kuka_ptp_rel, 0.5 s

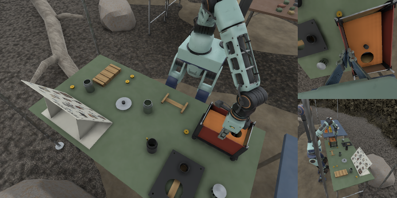R joints -12 45 34 97 -31 47 151, 448 316 157, 0 1 -100, -100 1 0, 3. Torso joints 357. Base. Camera 905 207 866, -50 -33 -80, -54 84 0

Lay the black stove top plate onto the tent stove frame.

PTP_REL {A1 0.00, A2 0.07, A3 -0.12, A4 0.24, A5 -0.16, A6 -0.45, A7 -0.05}
GRIP(57.7)
